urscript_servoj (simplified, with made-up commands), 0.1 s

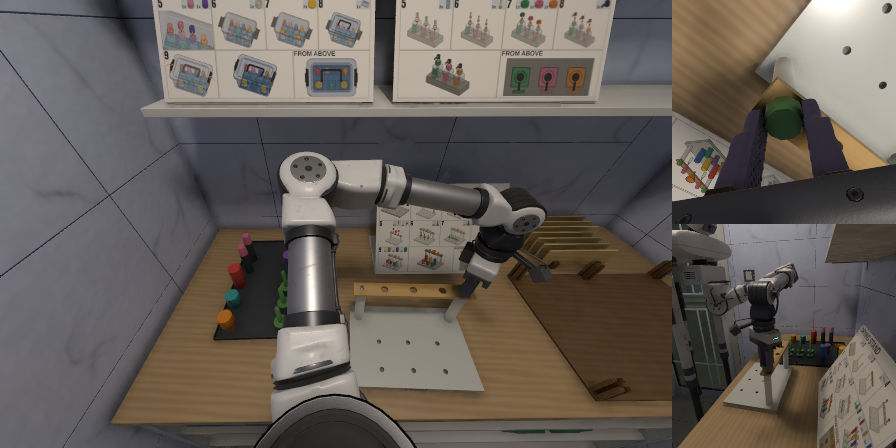R joints -13 110 92 111 71 81 -147, 573 -317 173, 0 0 -100, -77 63 0, 28. Torso joints 637. Base. Camera 255 -1 638, 76 -1 -65, -1 -100 0
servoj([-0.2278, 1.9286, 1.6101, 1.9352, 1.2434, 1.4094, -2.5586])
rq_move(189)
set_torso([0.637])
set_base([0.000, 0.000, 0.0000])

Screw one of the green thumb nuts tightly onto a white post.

servoj([-0.2275, 1.8852, 1.5806, 1.9340, 1.2750, 1.4522, -2.1271])
rq_move(211)
